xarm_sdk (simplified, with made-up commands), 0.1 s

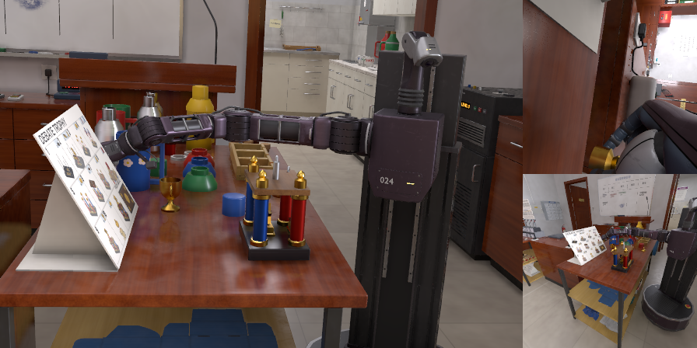R 352 -776 823, -39 -63 -67, 85 -53 0, 11, tips 13 22 104, 13 54 105, 5 38 53, -8 35 47, -18 34 43. Base. Camera 1763 229 1245, -91 -34 -23, -36 93 5
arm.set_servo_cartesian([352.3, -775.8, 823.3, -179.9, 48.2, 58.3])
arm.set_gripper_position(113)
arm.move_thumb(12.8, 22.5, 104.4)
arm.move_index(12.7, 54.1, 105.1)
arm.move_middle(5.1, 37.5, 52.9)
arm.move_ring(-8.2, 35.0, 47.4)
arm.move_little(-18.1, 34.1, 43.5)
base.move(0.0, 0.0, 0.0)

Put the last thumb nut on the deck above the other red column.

arm.set_servo_cartesian([348.1, -736.5, 840.2, -179.8, 48.2, 58.5])
arm.set_gripper_position(0)
arm.move_thumb(13.7, 34.5, 101.4)
arm.move_index(14.7, 43.0, 102.1)
arm.move_middle(5.0, 37.1, 53.5)
arm.move_ring(-8.3, 35.0, 47.6)
arm.move_little(-17.8, 34.2, 43.5)
base.move(0.0, -0.2, 0.0)
